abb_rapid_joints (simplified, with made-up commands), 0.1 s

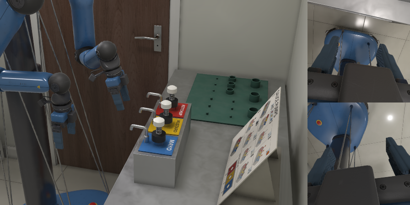R joints -1 -46 140 0 -93 1, 162 -215 92, 0 0 -100, 0 -100 0, 94. L joints -51 -7 126 -13 -110 46, 321 -4 153, 26 2 -96, 2 -100 -1, 70. Torso joints 786. Base. Camera 786 -1383 925, -21 86 -47, 97 24 1
T_ROB_R: MoveAbsJ [-1.0,-46.5,139.9,-0.1,-93.4,1.3], v10, fine, tool0;
T_ROB_R: g_MoveTo 94.0;
T_ROB_L: MoveAbsJ [-50.9,-6.9,126.3,-13.1,-109.8,46.4], v10, fine, tool0;
T_ROB_L: g_MoveTo 69.9;
Set_torso [785.9];
Set_base [0.0,0.0,0.0];

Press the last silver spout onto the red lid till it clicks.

T_ROB_R: MoveAbsJ [-0.8,-46.4,139.8,-0.1,-93.3,1.1], v10, fine, tool0;
T_ROB_L: MoveAbsJ [-52.6,-9.4,125.0,-11.1,-107.6,49.5], v300, fine, tool0;
Set_base [0.1,-0.1,0.0];
